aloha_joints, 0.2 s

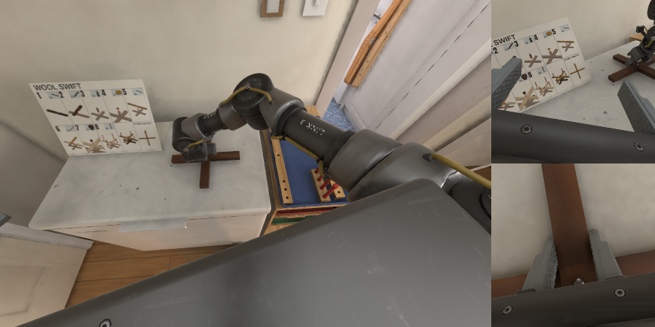R joints 82 -11 -120 68 -65 -34 8, 624 -5 872, 59 -16 -79, -25 -97 0, 36. L joints -25 48 56 116 -57 29 -145, 410 480 1144, 77 -63 -8, -61 -68 -41, 110. Torso joints 805. Base. Head -19 57. Camera 117 -22 1487, 52 -18 -84, -32 -95 0
[-0.437, 0.839, 0.976, 2.017, -1.003, 0.506, -2.528, 1.00, 1.437, -0.195, -2.098, 1.181, -1.141, -0.595, 0.133, 0.32, 0.805, 0.000, 0.000, 0.000, -0.327, 0.994]

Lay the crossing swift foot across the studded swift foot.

[-0.437, 0.839, 0.976, 2.018, -1.003, 0.506, -2.528, 1.00, 1.433, -0.194, -2.100, 1.177, -1.137, -0.597, 0.130, 0.00, 0.805, 0.000, 0.000, 0.000, -0.327, 0.994]
